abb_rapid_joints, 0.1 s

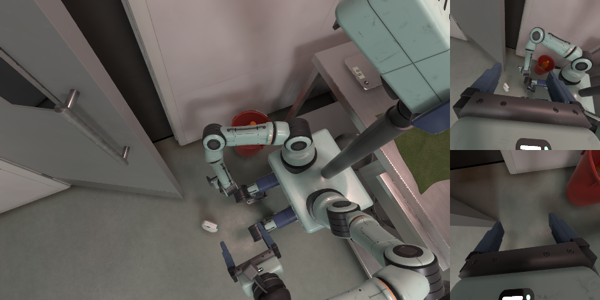R joints 20 69 16 113 -117 71 5, 227 -258 363, 6 -57 -82, -100 -10 0, 94. L joints -11 -4 0 84 30 86 100, 299 85 1013, -1 -79 -61, -99 -5 9, 94. Torso joints 102. Camera 366 63 1664, -17 -31 -93, -92 39 4
T_ROB_R: MoveAbsJ [20.0,69.2,16.2,113.2,-117.3,71.2,5.3], vmax, fine, tool0;
T_ROB_R: g_MoveTo 94.0;
T_ROB_L: MoveAbsJ [-10.9,-3.8,0.1,83.7,30.1,85.8,100.5], vmax, fine, tool0;
T_ROB_L: g_MoveTo 94.0;
Set_torso [101.5];

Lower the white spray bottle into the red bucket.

T_ROB_R: MoveAbsJ [14.0,71.3,18.0,108.7,-117.9,72.0,-3.7], vmax, fine, tool0;
